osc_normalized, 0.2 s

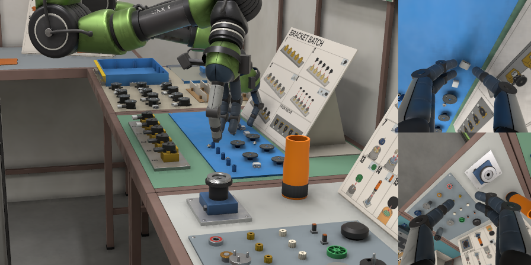R 333 -441 993, 0 0 -100, 55 84 0, 38, tips 0 -28 145, 12 27 147, -12 27 147. L 574 164 829, 0 0 -100, 97 25 0, 27, tips 0 23 145, 12 -22 146, -12 -22 147. Base. Camera 13 -1514 1311, 24 93 -28, 97 -25 2

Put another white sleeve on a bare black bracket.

[0.000, 0.000, 0.000, 0.000, 0.000, 0.000, 0.39, 0.000, 0.000, 0.000, 0.000, 0.000, 0.000, 0.000, 0.000, 0.000, -0.001, -0.001, -0.020, 0.000, 0.000, 0.000, 0.56, 0.000, 0.000, 0.000, 0.000, 0.000, 0.000, 0.000, 0.000, 0.000, 0.000, 0.000, 0.000]
